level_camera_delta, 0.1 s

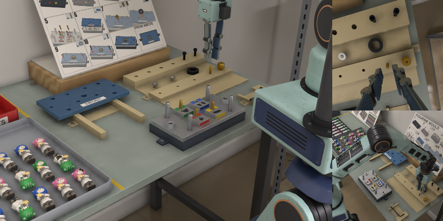R 159 549 1399, 0 100 0, 73 1 68, 26. Base. Camera 1436, 1 48 88, 100 -2 0

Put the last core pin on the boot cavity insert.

R500508500501500500500 B500500500
